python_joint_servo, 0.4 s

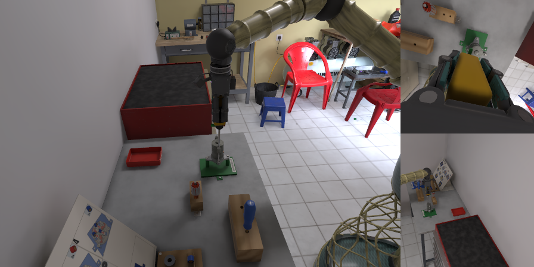R joints 126 15 57 78 -51 -79 35, 829 7 290, 1 0 -100, 23 -97 0, 42. Torso joints 573. Camera 729 699 695, 20 -79 -57, -98 -22 -4
arm.servo_j([2.206, 0.270, 0.993, 1.365, -0.889, -1.383, 0.617])
arm.gripper.move(0.042)
torso.move(0.573)

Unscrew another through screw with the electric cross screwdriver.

arm.servo_j([2.199, 0.266, 0.990, 1.360, -0.887, -1.386, 0.613])
arm.gripper.move(0.032)
